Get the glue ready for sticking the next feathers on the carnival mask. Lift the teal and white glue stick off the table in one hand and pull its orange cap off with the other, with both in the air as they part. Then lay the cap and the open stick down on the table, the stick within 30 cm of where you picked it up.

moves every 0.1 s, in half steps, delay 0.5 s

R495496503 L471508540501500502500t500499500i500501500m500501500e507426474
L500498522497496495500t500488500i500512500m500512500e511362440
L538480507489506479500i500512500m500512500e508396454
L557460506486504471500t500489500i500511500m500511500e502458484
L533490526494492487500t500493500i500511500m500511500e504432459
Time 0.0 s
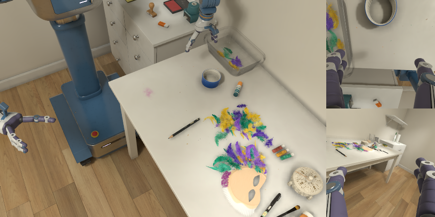C554 R401708374595505468471470409126t500425646i512574647m488574647e321630418 L549719502500600501414500449126t500575645i512426647m488426647e525645581

R496494505 L507488533497500495500t500494500i500511500m500511500e503448479
L466522546503494512500t500495500i500511500m500511500
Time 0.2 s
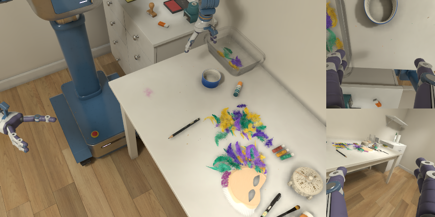C554 R400709374595506468471470409126t500425646i512574647m488574647e321630417 L548721502500600502414501449126t500574646i512427647m488427647e525642581

L461522547t500494500i500511500m500511500
L478510543t500493500i500511500m500511500
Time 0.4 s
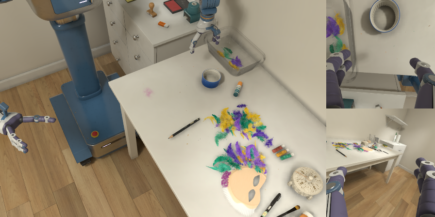C554 R400709373595506468471470409126t500425646i512574647m488574647e321630417 L554719499509600497413506451110t500564646i512437647m488437647e525636579

Lt500492500i500511500m500511500
L491490534t500491500i500512500m500512500
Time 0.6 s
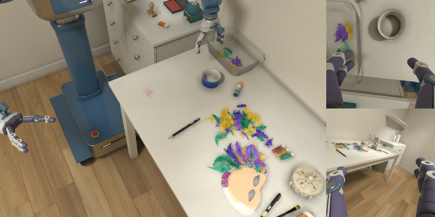C554 R400709374595506468471470409126t500425646i512574647m488574647e321630418 L558719499512599496416508447100t500560646i512443647m488443647e525637580

L490490533t500491500i500512500m500512500
L488490534t500491500i500505500m500505500
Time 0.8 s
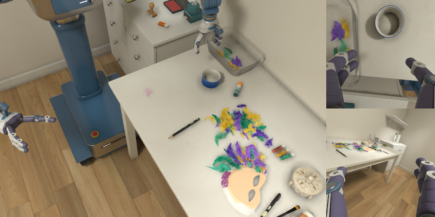C554 R400709374595506468471470409126t500425646i512574647m488574647e321630418 L555722500507600497416505446090t500557646i512450647m488450647e525639580

Lt500492500i500505500m500505500
L493490533t500489500
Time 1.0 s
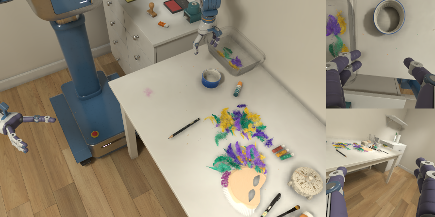C554 R400709374595506468471470409126t500425646i512574647m488574647e321630418 L555722500507600497416504446079t500553646i512457647m488457647e525639580

L512486523497494495500t500498499i500504499m500504499
L535472518492506484500t500486497i500513497m500513497
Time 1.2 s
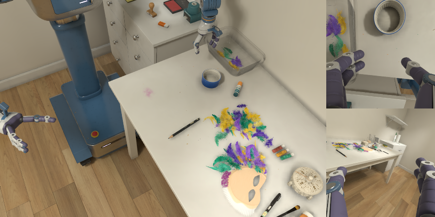C554 R400709374595506468471470409126t500425646i512574647m488574647e321630418 L554722500507600497416504446067t500547646i512463647m488463647e525639580

L537492517487482487500t500496499i500503499m500503499
L552488518483486480500t500484497i500509498m500509498
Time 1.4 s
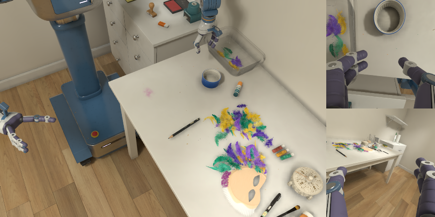C554 R400709374595506468471470409126t500425646i512574647m488574647e321630418 L554722500507600497416504446058t500542646i512467647m488467647e525639580

L573498513479468478500t500501501i500494501m500494501
L581480504474484471500
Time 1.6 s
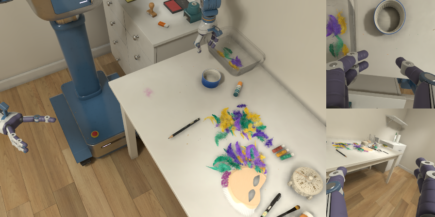C554 R400709374595506468471470409126t500425646i512574647m488574647e321630418 L555722501507600497416505445050t500536646i512469647m488469647e525639580

L596456505472492461500
L627450501461468466500
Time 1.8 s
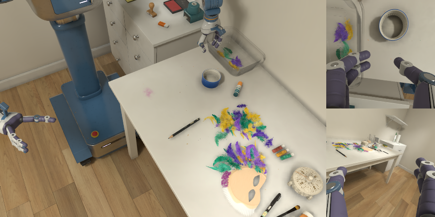C554 R400709373595506468471470409126t500425646i512574647m488574647e321630418 L560720498513599494416508446039t500531645i512475645m488475645e525637579

L620448508454464473500
L591458493446478480500
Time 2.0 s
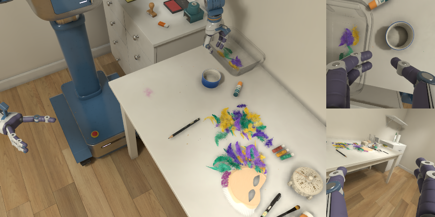C554 R400709374595506468471470409126t500425646i512574647m488574647e321630418 L567721497520597489422509439031t500525644i512477645m488477645e525639580

L573452469445494478500
L560442449449504480500
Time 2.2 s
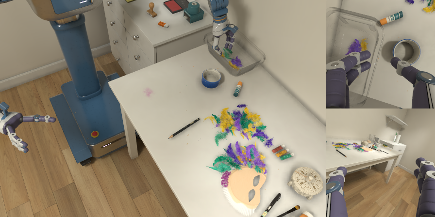C554 R400709374595506468471470409126t500425646i512574647m488574647e321630418 L577720495531593482427511432040t500529645i512472646m488472646e526635578

L536436427454516487500
L511444417459528496500
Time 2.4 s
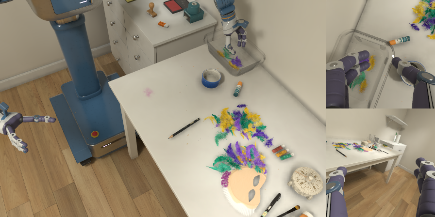C554 R400709374595506468471470409126t500425646i512574647m488574647e321630418 L592715493544586474438508422042t500530645i512471646m488471646e526636578

L489472424481546493500
L473522451518570476500
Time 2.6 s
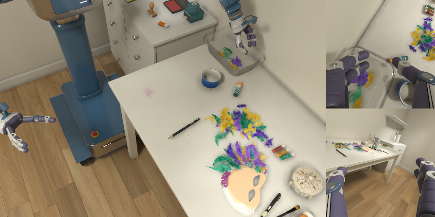C554 R400709374595506468471470409126t500425646i512574647m488574647e321630418 L601712489551577461442497418043t500530645i512471646m488471646e526634577

L467568483547582458500
L463592505555586452500
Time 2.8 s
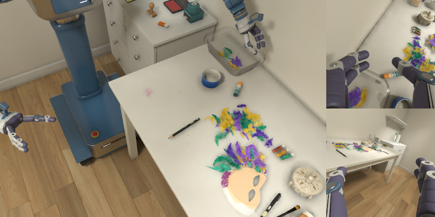C554 R400709374595506468471470409126t500425646i512574647m488574647e321630418 L608706482555565447439487421043t500530645i512471646m488471646e527629572

L460594516554582458500
L459584522548572467500
